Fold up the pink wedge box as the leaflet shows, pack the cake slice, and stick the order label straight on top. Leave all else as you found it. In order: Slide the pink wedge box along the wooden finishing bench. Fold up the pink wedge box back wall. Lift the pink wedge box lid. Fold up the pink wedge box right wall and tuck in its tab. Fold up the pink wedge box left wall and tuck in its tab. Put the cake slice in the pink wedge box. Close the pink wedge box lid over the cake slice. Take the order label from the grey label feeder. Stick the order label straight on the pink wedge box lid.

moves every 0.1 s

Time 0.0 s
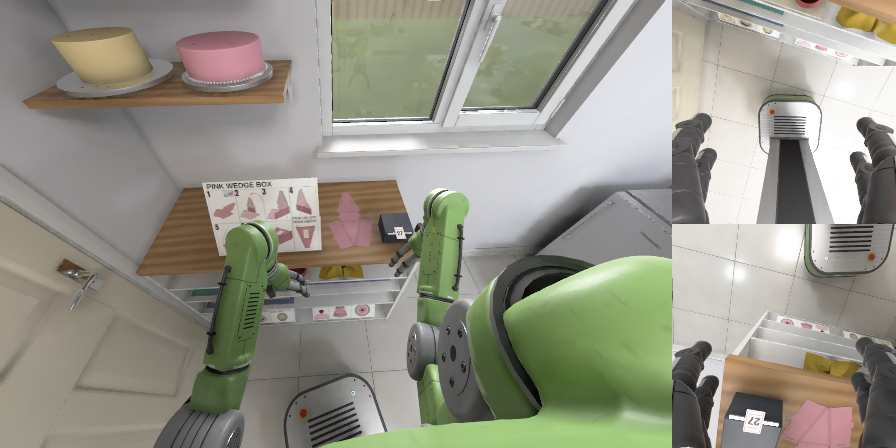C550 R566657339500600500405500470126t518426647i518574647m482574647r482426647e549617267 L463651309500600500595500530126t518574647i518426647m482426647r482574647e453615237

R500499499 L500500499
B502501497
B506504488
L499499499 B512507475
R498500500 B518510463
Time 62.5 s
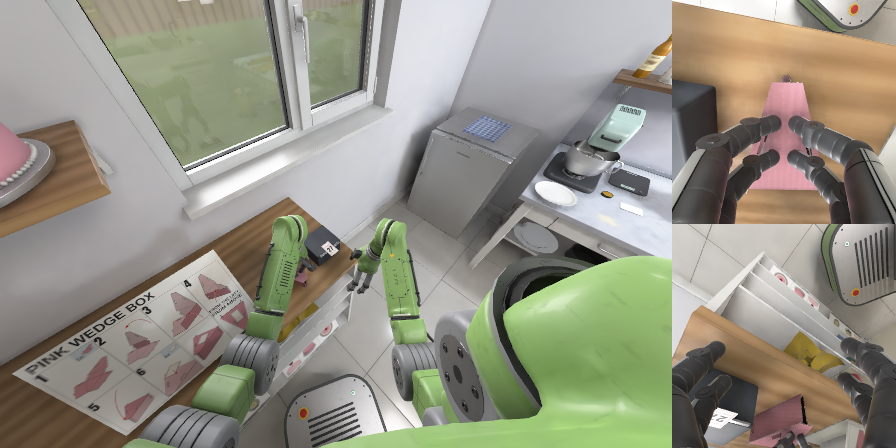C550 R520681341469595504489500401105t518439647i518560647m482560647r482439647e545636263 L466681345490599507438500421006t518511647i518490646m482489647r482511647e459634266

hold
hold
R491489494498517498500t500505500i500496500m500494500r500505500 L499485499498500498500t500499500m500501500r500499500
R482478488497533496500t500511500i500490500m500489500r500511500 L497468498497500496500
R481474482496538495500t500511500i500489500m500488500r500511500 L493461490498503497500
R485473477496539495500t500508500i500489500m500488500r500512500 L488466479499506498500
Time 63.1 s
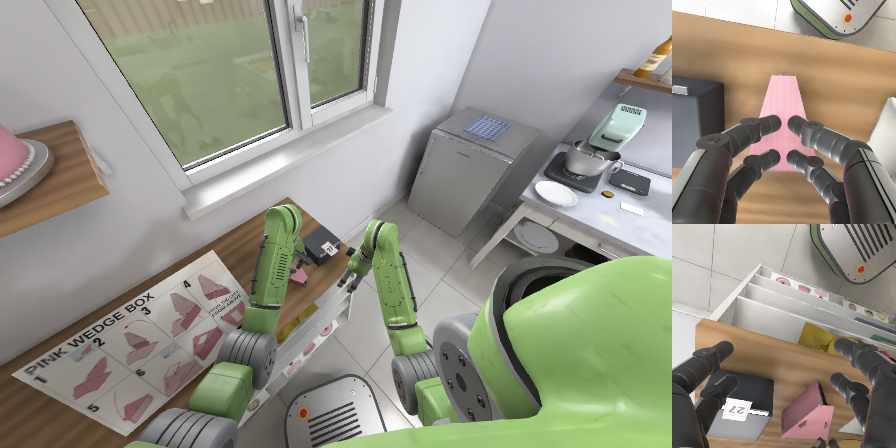C550 R516675338475596510458498409091t518447647i518554647m482553647r482446647e545636258 L465673344494600505438500422005t518510647i518490646m482489647r482511647e458631267

R492473471496538495500t500505500i500489500m500488500r500512500 L483476468500510499500
R498473466496537496500t500504500i500489500m500488500r500512500 L480486460500513500500
R503473463495536496500t500505500i500489500m500488500r500512500 L479491456500514501500
R506476465495533496500t500507500i500488500m500488500r500512500 L478492456501514502500
R504486478497520497500t500508500i500488500m500488500r500512500 L478493457501514502500
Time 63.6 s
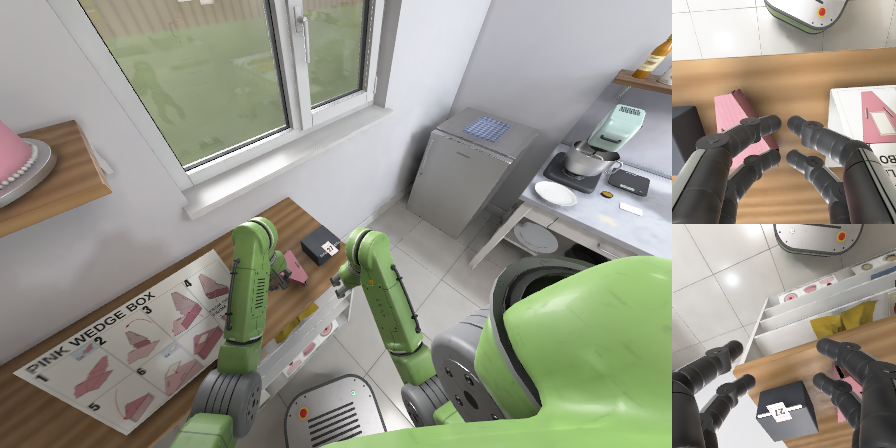C550 R515660322493599515409499459066t518455647i518538647m482536647r482463647e549631249 L456663326496600507422501437005t518510647i518490646m482490647r482510647e453632249

Rt500511500i500487500m500488500r500512500 L479493457500514502500
R500500499499501500500t500512500i500488500m500490500r500511500 L479493457500514502500
Rt500512500i500494500m500495500r500506500 L478493457501515501500
Rt500512500i500495500m500496500r500504500 L478493456501515501500
Rt500502500i500494499m500495499r500505499 L481493458501513502500
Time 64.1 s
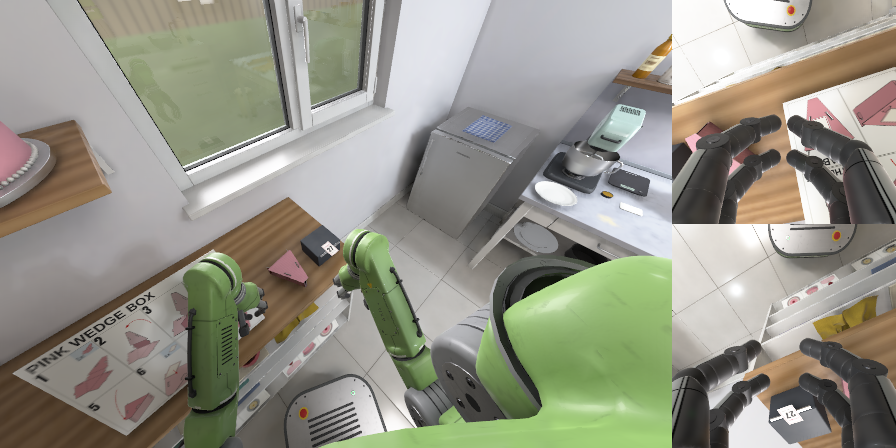C550 R515658319496599514405500470032t518474647i518522647m482522647r482478647e549630248 L443658301497599512407501463005t518510647i518490646m482490647r482510647e452631224

Rt500505498i500489497m500489497r500511497 L488496473500508502500
Rt500504500i500500499m500499500r500501500
Rt500506499i500497499m500497499r500503499
Rt500500501i500505502m500505502r500495502
Rt500500501i500503501m500504501r500496501
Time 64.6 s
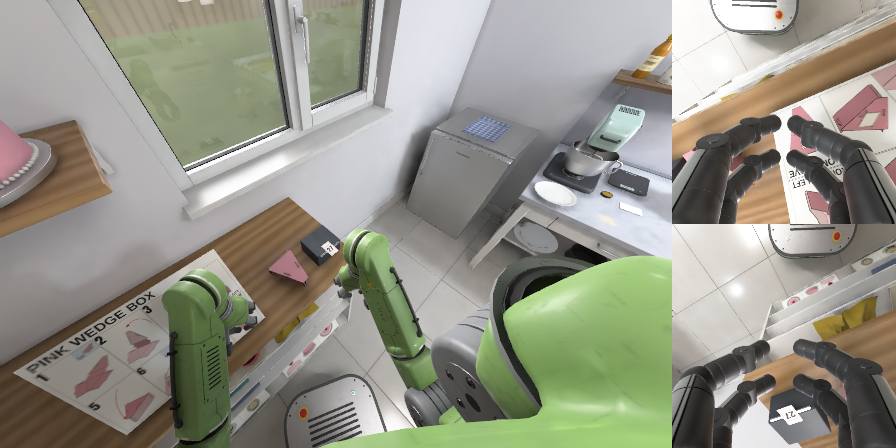C550 R515658319496599514405500470020t518480646i518516645m482516645r482484646e549630249 L439658294496599513405500469005t518510647i518490646m482490647r482510647e453630218

hold
Rt500501500
Ri500501500
L500500499
R500500499
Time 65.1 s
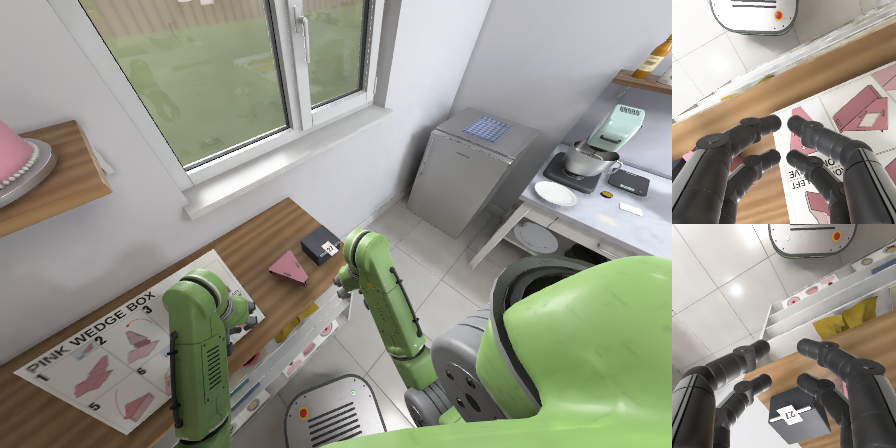C550 R515658319496599514405500470024t518480647i518520647m482520647r482480647e549630249 L439658294496599513405500469005t518510647i518490646m482490647r482510647e453630218

hold
hold
B500498502
B500491509
B501481520
B501471530
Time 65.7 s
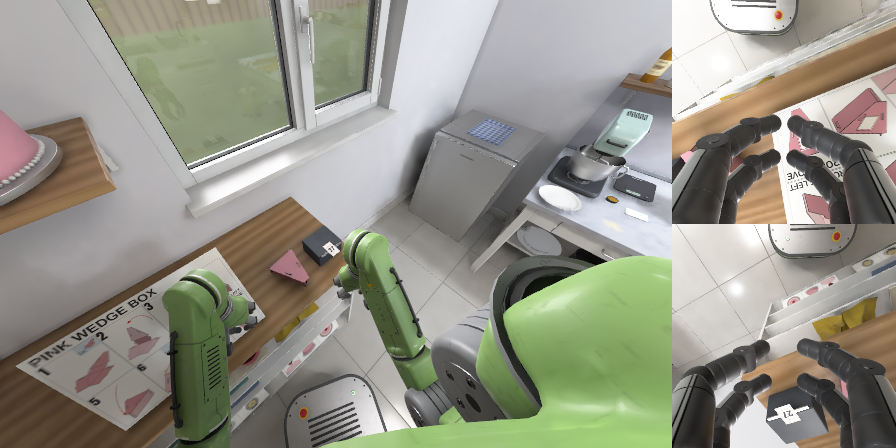C550 R516658319496599514405500470024t518480647i518520647m482520647r482480647e552630250 L440658294496599513405500469005t518510647i518490646m482490647r482510647e456630219

B502463538
B503455546
B503449553
L501500501 B504445558
B505442561
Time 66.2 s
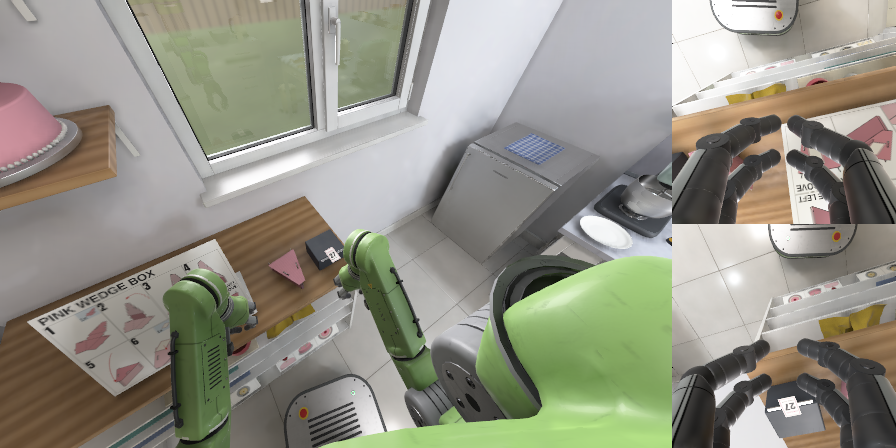C550 R515658319496599514405500470024t518480647i518520647m482520647r482480647e552630251 L440658294496599513405500469005t518510647i518490646m482490647r482510647e456630219

B505441562
B504441561
B504443559
B504448555
B503453549
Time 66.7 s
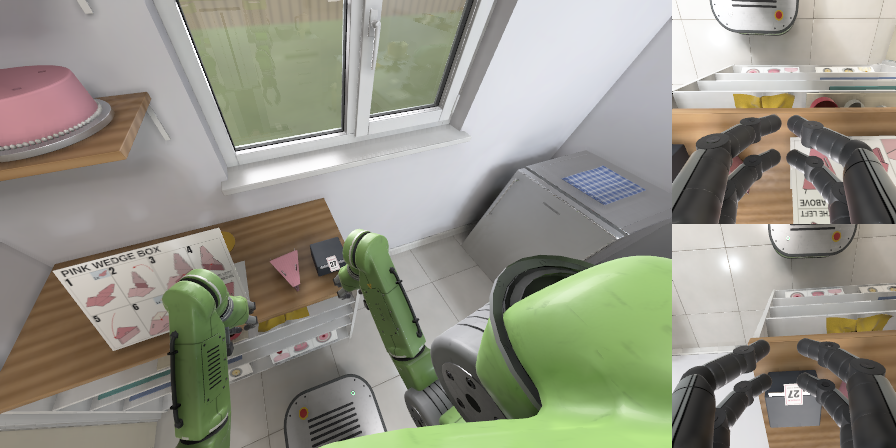C550 R515658319495599514405500470024t518480647i518520647m482520647r482480647e548630249 L439658294496599513405500469005t518510647i518490646m482490647r482510647e452630219

B502460541
B502468534
B501478525
B500487514
hold
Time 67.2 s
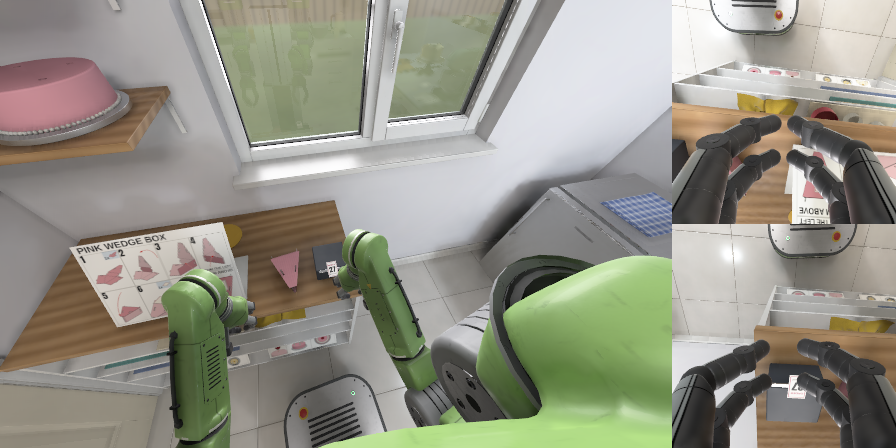C550 R514658318495599513405500470024t518480647i518520647m482520647r482480647e548630248 L439658294495599512405500469005t518510647i518490646m482490647r482510647e451630218

hold
hold
hold
hold
hold
